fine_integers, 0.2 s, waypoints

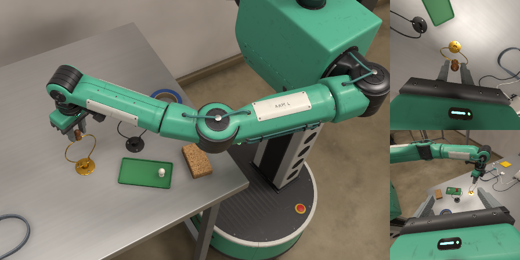R 380 -334 454, 48 73 -49, 86 -49 12, 110. L 680 -176 184, 0 0 -100, 97 26 0, 28. Camera 924 550 1272, -39 -42 -82, -79 60 7
38045,-33442,45356,-20302,-12835,-12863,11000,68028,-17637,18416,19078,24912,31,2824

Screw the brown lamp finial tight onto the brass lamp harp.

38066,-33428,45393,-20302,-12845,-12868,11000,67974,-17636,18365,6561,30716,-35,2824
